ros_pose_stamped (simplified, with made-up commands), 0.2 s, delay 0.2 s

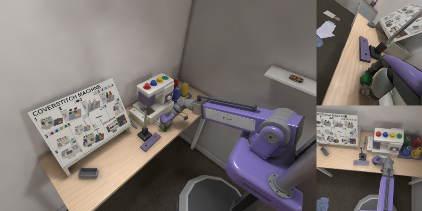R 577 15 21, 0 0 -100, 52 85 0, 28, tips 15 26 122, 24 69 124, 6 69 123, -8 31 77, -18 32 69. Base. Camera 203 705 921, 41 -63 -66, -79 -61 8
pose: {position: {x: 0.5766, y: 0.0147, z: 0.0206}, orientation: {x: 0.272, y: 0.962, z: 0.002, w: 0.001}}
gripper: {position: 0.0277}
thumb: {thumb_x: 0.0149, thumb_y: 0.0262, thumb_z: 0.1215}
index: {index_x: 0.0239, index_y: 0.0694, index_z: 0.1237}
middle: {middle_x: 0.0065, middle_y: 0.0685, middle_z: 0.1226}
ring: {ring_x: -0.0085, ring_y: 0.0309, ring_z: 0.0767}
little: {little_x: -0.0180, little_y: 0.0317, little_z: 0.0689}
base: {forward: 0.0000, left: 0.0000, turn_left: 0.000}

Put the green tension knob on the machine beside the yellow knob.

pose: {position: {x: 0.5815, y: 0.0037, z: 0.0746}, orientation: {x: 0.289, y: 0.957, z: 0.002, w: 0.001}}
gripper: {position: 0.0103}
thumb: {thumb_x: 0.0159, thumb_y: 0.0392, thumb_z: 0.1185}
index: {index_x: 0.0230, index_y: 0.0598, index_z: 0.1212}
middle: {middle_x: 0.0055, middle_y: 0.0606, middle_z: 0.1204}
ring: {ring_x: -0.0084, ring_y: 0.0296, ring_z: 0.0711}
little: {little_x: -0.0162, little_y: 0.0299, little_z: 0.0620}
base: {forward: 0.0000, left: 0.0001, turn_left: 0.000}
